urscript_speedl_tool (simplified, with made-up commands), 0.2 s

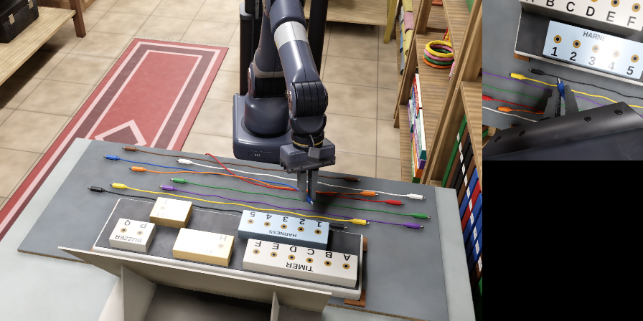R 152 817 863, 5 97 -24, -95 -3 -33, 11. Base. Camera 1022, 0 64 77, 100 -1 0

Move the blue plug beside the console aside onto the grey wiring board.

speedl(in_tool([-0.057, -0.135, -0.032, 0.13, -0.21, -1.08]), a=5)
rq_move(255)
set_base([0.000, 0.000, 0.00])
